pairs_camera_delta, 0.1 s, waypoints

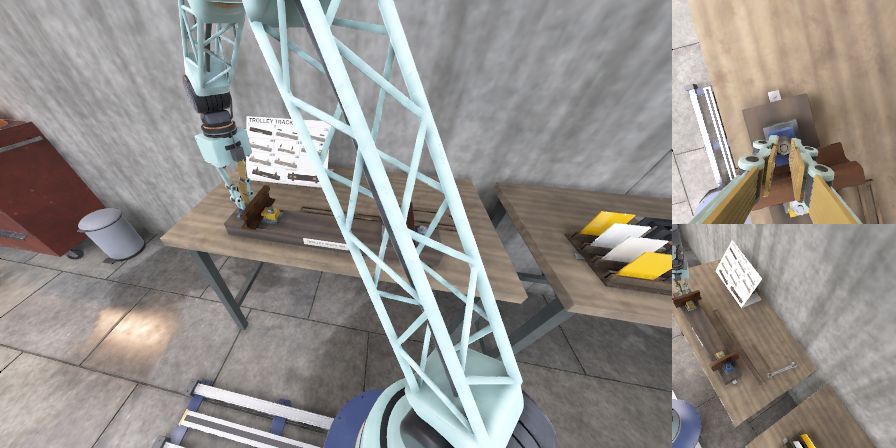R -328 -83 798, 0 75 66, 55 -55 62, 18. Base. Head -20 42. Camera 597, 0 -75 -66

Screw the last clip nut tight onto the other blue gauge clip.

position x=-1 y=-1 z=+0 rotation rx=+0.0 ry=+3.3 rz=+3.0 grip=+5 | base forward=+0 left=+0 turn_left=+0.0 | head pan=+0.6 tilt=-0.1
